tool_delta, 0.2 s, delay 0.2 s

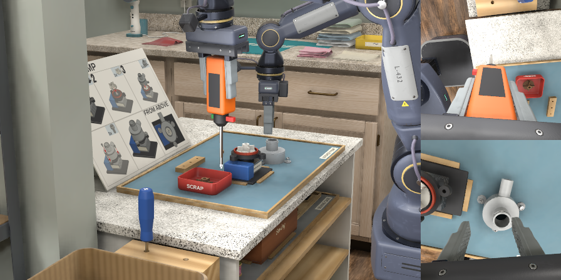R 142 442 1689, 0 100 0, 14 0 99, 56. L 16 266 1286, 6 100 8, -79 0 61, 42. Base. Camera 546, 0 27 96, 100 1 0

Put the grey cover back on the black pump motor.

R492518517500500494500 L500500499500500500490 B500500500
